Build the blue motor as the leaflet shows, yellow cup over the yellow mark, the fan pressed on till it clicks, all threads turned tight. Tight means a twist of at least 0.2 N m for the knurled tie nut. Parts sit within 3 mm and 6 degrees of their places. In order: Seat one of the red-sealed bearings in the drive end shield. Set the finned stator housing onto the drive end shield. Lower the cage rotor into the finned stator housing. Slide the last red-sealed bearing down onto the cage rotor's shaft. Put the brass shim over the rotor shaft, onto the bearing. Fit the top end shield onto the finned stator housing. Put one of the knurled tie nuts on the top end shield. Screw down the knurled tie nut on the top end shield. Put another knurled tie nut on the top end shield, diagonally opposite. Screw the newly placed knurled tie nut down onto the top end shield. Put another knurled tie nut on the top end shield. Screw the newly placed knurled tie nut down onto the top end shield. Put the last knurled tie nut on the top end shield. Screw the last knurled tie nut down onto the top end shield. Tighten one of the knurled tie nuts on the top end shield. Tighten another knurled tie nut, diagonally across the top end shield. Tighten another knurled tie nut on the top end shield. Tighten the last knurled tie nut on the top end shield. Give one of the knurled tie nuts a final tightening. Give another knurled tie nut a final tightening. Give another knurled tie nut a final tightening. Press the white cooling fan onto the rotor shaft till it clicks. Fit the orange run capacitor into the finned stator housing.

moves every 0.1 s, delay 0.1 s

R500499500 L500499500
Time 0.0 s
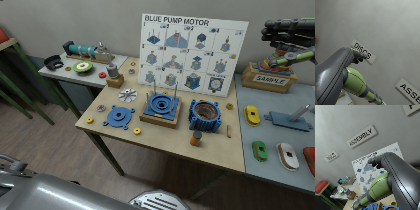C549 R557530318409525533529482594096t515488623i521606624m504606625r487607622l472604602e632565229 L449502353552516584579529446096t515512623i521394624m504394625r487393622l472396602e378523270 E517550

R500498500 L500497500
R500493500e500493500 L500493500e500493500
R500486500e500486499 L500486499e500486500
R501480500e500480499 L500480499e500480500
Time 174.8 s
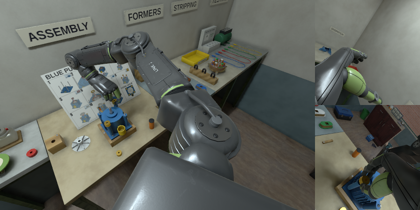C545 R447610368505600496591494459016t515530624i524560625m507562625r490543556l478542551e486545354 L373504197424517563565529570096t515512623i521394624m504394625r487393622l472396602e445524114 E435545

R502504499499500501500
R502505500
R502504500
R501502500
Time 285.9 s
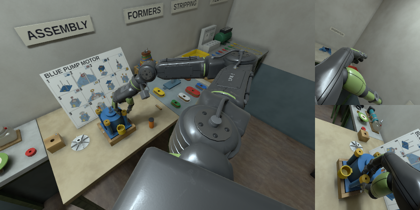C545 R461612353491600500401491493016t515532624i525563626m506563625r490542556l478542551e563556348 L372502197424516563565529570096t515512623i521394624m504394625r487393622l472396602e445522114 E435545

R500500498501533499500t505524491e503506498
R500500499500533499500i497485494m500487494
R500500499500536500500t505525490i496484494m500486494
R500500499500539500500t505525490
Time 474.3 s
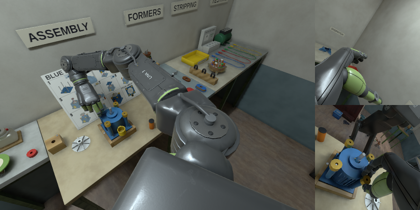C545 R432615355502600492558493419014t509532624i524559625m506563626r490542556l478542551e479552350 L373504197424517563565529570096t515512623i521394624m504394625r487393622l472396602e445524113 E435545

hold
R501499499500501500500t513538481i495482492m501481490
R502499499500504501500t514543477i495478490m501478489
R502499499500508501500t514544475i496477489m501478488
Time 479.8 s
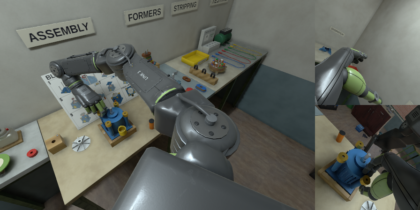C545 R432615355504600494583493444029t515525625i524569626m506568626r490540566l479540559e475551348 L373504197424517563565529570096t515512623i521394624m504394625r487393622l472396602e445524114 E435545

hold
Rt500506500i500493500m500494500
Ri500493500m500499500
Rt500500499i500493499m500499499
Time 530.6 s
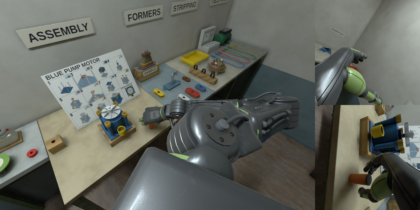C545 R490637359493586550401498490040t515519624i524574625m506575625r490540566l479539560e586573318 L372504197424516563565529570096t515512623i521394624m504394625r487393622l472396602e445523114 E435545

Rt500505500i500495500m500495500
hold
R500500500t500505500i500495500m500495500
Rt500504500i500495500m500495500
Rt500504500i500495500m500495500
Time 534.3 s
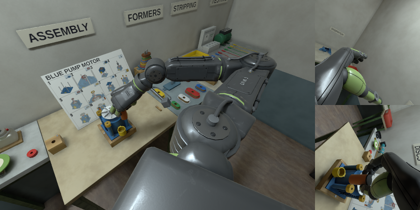C545 R460600342463586535430499429020t515528624i524564625m507563625r490543556l478542551e567554345 L372505197424516563565529570096t515512623i521394624m504394625r487393622l472396602e445524114 E435545

R496530497500497501500
R500522499
R501511500
hold
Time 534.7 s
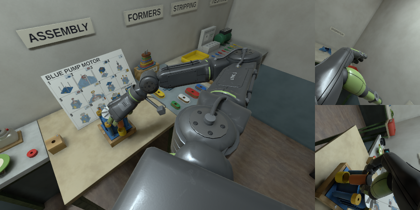C545 R458611341461586534433498426020t515528624i524564625m507563625r490543556l478542551e564553347 L372505197424517563565529570096t515512623i521394624m504394625r487393622l472396602e445524114 E435545

R500500499
hold
hold
R500500499499500499500
R500502499
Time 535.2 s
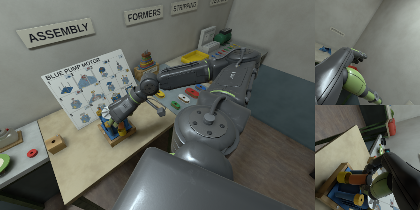C545 R458613341461586534433498426020t515528624i524564625m507563625r490543556l478542551e564553347 L372505197424516563565529570096t515512623i521394624m504394625r487393622l472396602e445524114 E435545

R499505499498500498500
R499507499497500498500
R499507499
R500508499
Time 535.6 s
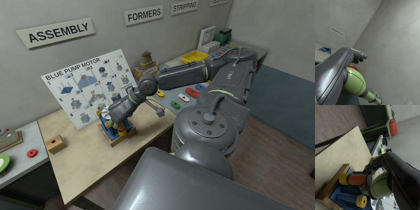C545 R458615341463587531433498426020t515528624i524564625m507563625r490543556l478542551e562553348 L372505197424516563565529570096t515512623i521394624m504394625r487393622l472396602e445524114 E435545

R500507499
R500504500
R500502500
hold
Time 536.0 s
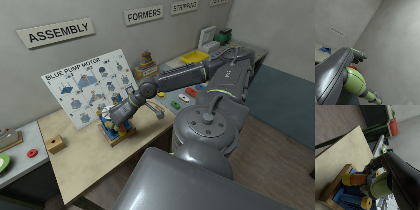C545 R458618340463588531433497426020t515528624i524564625m507563625r490543556l478542551e561553349 L372505197424516563565529570096t515512623i521394624m504394625r487393622l472396602e445524114 E435545

hold
hold
hold
hold
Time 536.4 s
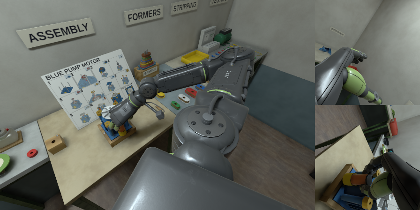C545 R458618340463588531433497426020t515528624i524564625m507563625r490543556l478542551e561553349 L372505197424516563565529570096t515512623i521394624m504394625r487393622l472396602e445524114 E435545

R501498499
hold
hold
hold
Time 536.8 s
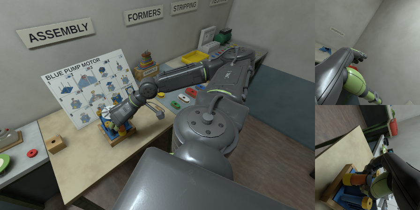C545 R458618340463588531433497426020t515528624i524564625m507563625r490543556l478542551e562553349 L372505197424516563565529570096t515512623i521394624m504394625r487393622l472396602e445524114 E435545

R500502499
R500504499
R500507500
R500509500
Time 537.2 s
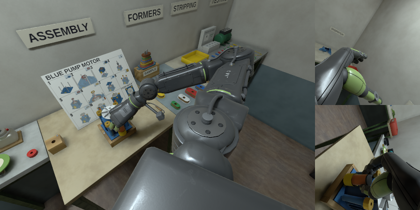C545 R458619340463588531433497426020t515528624i524564625m507563625r490543556l478542551e561553349 L372505197424516563565529570096t515512623i521394624m504394625r487393622l472396602e445524114 E435545

R500508500
R501506500
hold
hold
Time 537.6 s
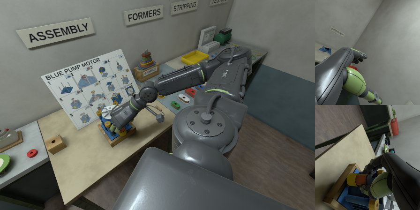C545 R458623340463588531433497426020t514528624i524563625m507563625r490543556l478542551e560553350 L372505197424516563565529570096t515512623i521394624m504394625r487393622l472396602e445524114 E435545

Rt503522493i499489496m499490496
Rt501508498i500496499m500497499
Rt500499500i500501500m500501500
Rt500497500i499503500m500503500
Rt500495500i499505500m500505500
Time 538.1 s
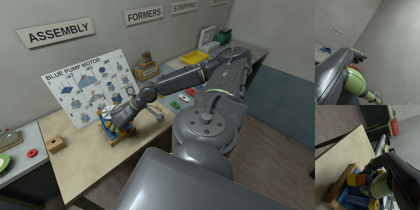C545 R458623340463588531433497426022t514527624i524564625m507564625r490543556l478542551e560553350 L372505197424516563565529570096t515512623i521394624m504394625r487393622l472396602e445524114 E435545

R500500500t501491500i500511500m500511500r500498504l500498503
Rt501493500i500508500m500509500l500499503
Rt501496500m500505500r500498507l501498506
Rr500500504l501499503
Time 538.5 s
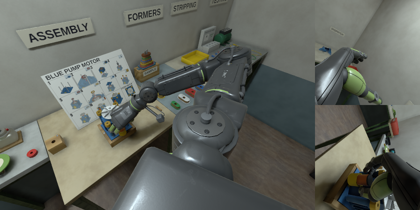C545 R458623340463588531433497426039t515519624i524574626m507574625r490542558l478541553e560553350 L372505197424516563565529570096t515512623i521394624m504394625r487393622l472396602e445524114 E435545

Rt500501500r500500503
R500498499r500500502l500500502
R501494499
R502488499r500500502
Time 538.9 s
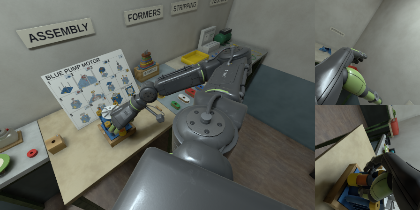C545 R458623340463588531433497426041t515519624i523575625m507575625r490541563l479540556e560553350 L372505197424516563565529570096t515512623i521394624m504394625r487393622l472396602e445524114 E435545

R504479499r500500502l500500502e512502492
R506471499e515503490
R508464501r500499501e516504488
R510458505501500501500l501499501
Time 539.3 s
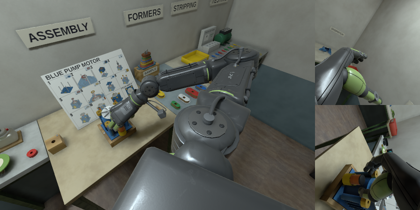C545 R460614340463588531433497426040t515519624i523575625m507575625r490541565l478540559e564553347 L372504197424517563565529570096t515512623i521394624m504394625r487393622l472396602e445523114 E435545

R512453510502500501500
R513452514502500501500
R511462513502500501500
R507475509
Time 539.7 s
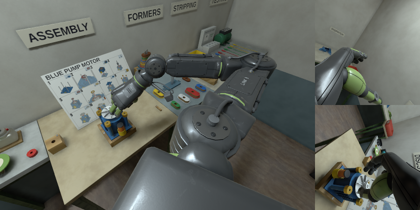C545 R466592345461586533433498426040t515519624i523575625m507575625r490540566l479539560e572555340 L372504197424516563565529570096t515512623i521394624m504394625r487393622l472396602e445523114 E435545

R503487505
hold
hold
hold
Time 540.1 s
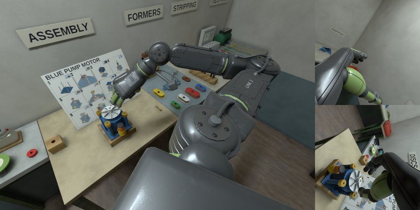C545 R467588346461586533433498426040t515519624i523575625m507575625r490540566l479539560e573555340 L372504197424516563565529570096t515512623i521394624m504394625r487393622l472396602e445523114 E435545

hold
hold
hold
R499500500
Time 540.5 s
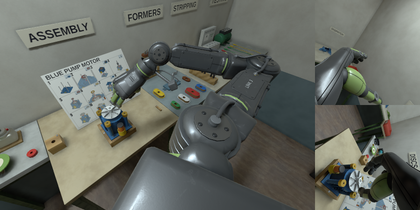C545 R467588346461586534433498426040t515519624i523575625m507575625r490540566l479539560e573555340 L372504197424516563565529570096t515512623i521394624m504394625r487393622l472396602e445523114 E435545

hold
hold
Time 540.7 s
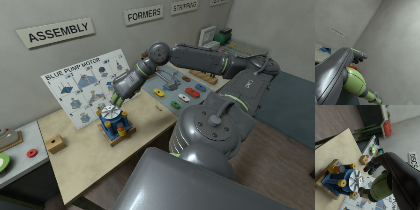C545 R467588346461586534433498426040t515519624i523575625m507575625r490540566l479539560e573555340 L372504197424516563565529570096t515512623i521394624m504394625r487393622l472396602e445523114 E435545

hold
hold
hold
hold
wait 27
done
